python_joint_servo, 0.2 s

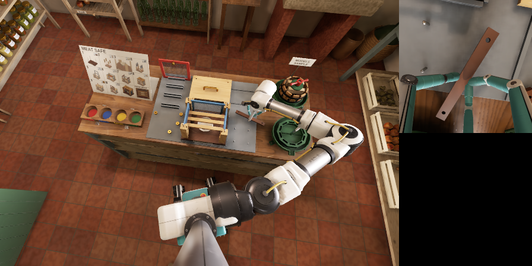R joints 86 76 -104 114 80 -74 81, 477 -436 41, 0 0 -100, 75 -66 0, 12, tips 0 -18 198, 4 9 195, -4 9 195. Torso joints 372. Base. Camera 53 -23 1071, 35 -7 -93, -21 -98 -1
arm.servo_j([1.506, 1.327, -1.812, 1.987, 1.403, -1.284, 1.407])
arm.gripper.move(0.012)
arm.move_thumb(0.000, -0.018, 0.198)
arm.move_index(0.004, 0.009, 0.195)
arm.move_middle(-0.004, 0.009, 0.195)
torso.move(0.372)
base.move(0.000, 0.000, 0.000)

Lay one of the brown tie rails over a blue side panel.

arm.servo_j([1.594, 1.356, -1.732, 2.048, 1.485, -1.430, 1.341])
arm.gripper.move(0.014)
arm.move_thumb(0.000, 0.007, 0.189)
arm.move_index(-0.015, -0.009, 0.184)
arm.move_middle(0.014, -0.008, 0.185)
